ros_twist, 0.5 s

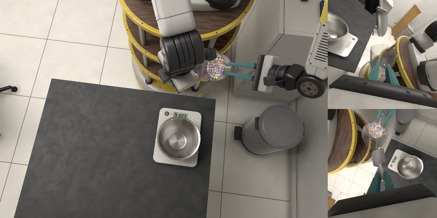R 512 4 1029, -16 -5 -99, 78 61 -16, 15. L 407 199 933, -32 -72 -61, -90 2 44, 22. Camera 807 10 1745, -27 -3 -96, -13 99 1

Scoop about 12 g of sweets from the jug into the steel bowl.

right_twist: {linear: {x: 0.000, y: 0.002, z: -0.003}, angular: {x: 0.01, y: -0.01, z: -0.01}}
right_gripper: {position: 0.001}
left_twist: {linear: {x: 0.002, y: 0.000, z: -0.001}, angular: {x: 0.00, y: 0.00, z: 0.00}}
left_gripper: {position: 0.000}
